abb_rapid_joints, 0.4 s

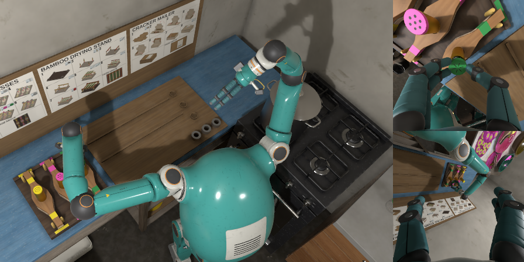R joints 168 53 -50 80 -37 92 154, 182 37 636, 0 67 -75, -64 58 51, 126, tips 0 -75 146, 12 74 147, -12 74 147. L joints 125 125 -98 109 -76 92 -18, 347 524 159, -2 -1 -100, 89 -46 -1, 25, tips 0 22 145, 12 -21 147, -12 -21 147. Torso joints 400. Base. Camera -459 524 1600, 46 -31 -83, -37 -92 13
T_ROB_R: MoveAbsJ [168.5,52.9,-50.4,79.8,-36.6,92.4,154.2], vmax, fine, tool0;
T_ROB_R: g_MoveTo 126.1;
T_ROB_R: Set_thumb [0.0,-74.9,145.6];
T_ROB_R: Set_index [11.5,73.7,146.7];
T_ROB_R: Set_middle [-11.5,73.7,146.7];
T_ROB_L: MoveAbsJ [124.9,124.7,-97.8,109.5,-76.0,92.4,-17.7], vmax, fine, tool0;
T_ROB_L: g_MoveTo 25.5;
T_ROB_L: Set_thumb [0.0,21.8,145.3];
T_ROB_L: Set_index [11.5,-20.7,146.6];
T_ROB_L: Set_middle [-11.5,-20.9,146.8];
Set_torso [400.3];
Set_base [0.0,0.0,0.0];

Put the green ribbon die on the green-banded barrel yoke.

T_ROB_R: Set_index [11.5,73.6,146.8];
T_ROB_R: Set_middle [-11.5,73.6,146.8];
T_ROB_L: MoveAbsJ [123.5,124.8,-99.0,110.2,-76.5,89.7,-17.7], vmax, fine, tool0;
T_ROB_L: g_MoveTo 11.0;
T_ROB_L: Set_thumb [0.0,9.0,140.8];
T_ROB_L: Set_index [11.5,-10.8,143.6];
T_ROB_L: Set_middle [-11.5,-10.2,143.8];
